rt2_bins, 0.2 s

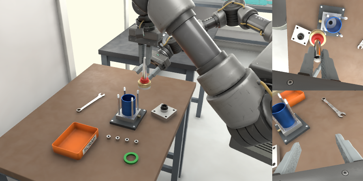R 617 -61 101, 22 83 -50, 97 -26 0, 70. L 506 82 254, 1 0 -100, 99 17 1, 15. Base. Camera -3 776 658, 53 -67 -53, -78 -62 0

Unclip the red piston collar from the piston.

0 128 128 128 128 128 128 93 103 100 108 128 128 113 255 128 128 128
